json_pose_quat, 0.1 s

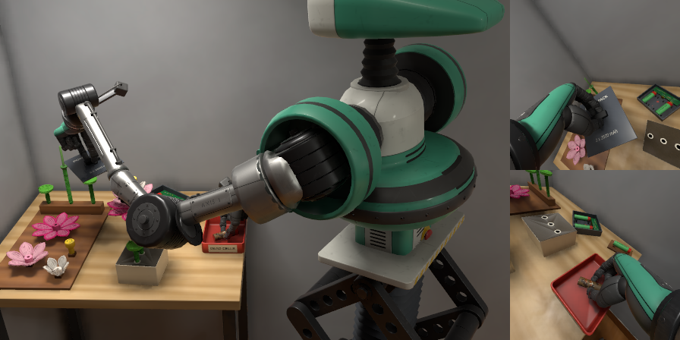R 407 18 21, 17 29 -94, 87 -50 1, 5, tips 15 33 124, 16 61 125, 6 45 63, -10 43 56, -22 42 51. L 656 203 240, 1 -18 -98, -97 22 -5, 10, tips 15 -32 125, 24 -56 126, 6 -57 126, -10 -43 57, -22 -41 52. Base. Camera -361 885 800, 54 -70 -46, -80 -61 -2
{"right": {"position": [0.407, 0.018, 0.021], "rotation": [0.082, -0.853, -0.495, -0.147], "gripper": 0.005, "thumb": [0.015, 0.033, 0.124], "index": [0.016, 0.061, 0.125], "middle": [0.006, 0.045, 0.063], "ring": [-0.010, 0.043, 0.056], "little": [-0.022, 0.042, 0.051]}, "left": {"position": [0.656, 0.203, 0.240], "rotation": [0.054, 0.621, -0.779, 0.074], "gripper": 0.010, "thumb": [0.015, -0.032, 0.125], "index": [0.024, -0.056, 0.126], "middle": [0.006, -0.057, 0.126], "ring": [-0.010, -0.043, 0.057], "little": [-0.022, -0.041, 0.052]}, "base": [0.000, 0.000, 0.000]}

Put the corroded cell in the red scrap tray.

{"right": {"position": [0.408, 0.018, 0.021], "gripper": 0.004, "thumb": [0.015, 0.032, 0.124], "index": [0.016, 0.062, 0.125], "little": [-0.021, 0.042, 0.051]}, "left": {"gripper": 0.000, "thumb": [0.016, -0.042, 0.122], "index": [0.022, -0.049, 0.124], "middle": [0.006, -0.053, 0.124]}}
